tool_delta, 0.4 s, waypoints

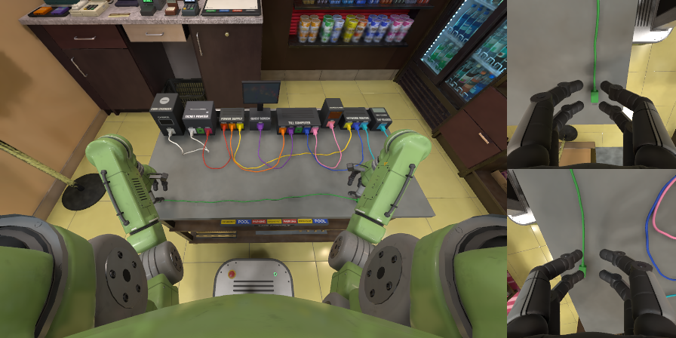R 381 617 298, -3 100 1, 20 0 98, 24, tips 19 -20 147, 18 20 147, -18 20 147, -18 -20 147. L -351 618 280, 3 100 0, -4 0 -100, 24, tips 18 20 147, 18 -20 147, -18 -20 146, -18 20 147. Base. Head 0 58. Camera 676, 0 85 53, 100 0 0

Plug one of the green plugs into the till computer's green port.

R480484503500499513501t500499500i500500500m500500500r500500500 L499505502500499496499t500500500i500500500m500501500r500499500 B500500500 E499500
